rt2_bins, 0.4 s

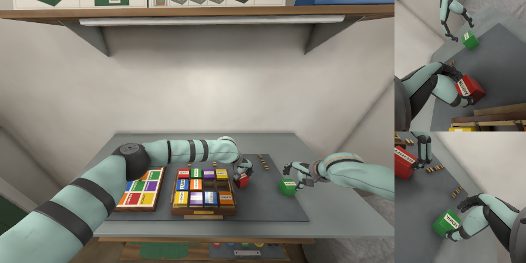R 502 -350 82, -1 0 -100, 100 7 -1, 58, tips 13 4 104, 20 74 105, 6 75 106. L 528 -165 60, -1 0 -100, -44 90 0, 41, tips 13 -10 104, 20 -65 105, 6 -64 105. Base. Camera 158 3 538, 83 5 -56, 6 -100 -1

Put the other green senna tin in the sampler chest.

0 128 128 128 128 128 128 71 128 128 128 128 128 128 128 128 128 122 138 168 128 128 117 172 127 127 128 127 129 128 128 129 128 128 128 128
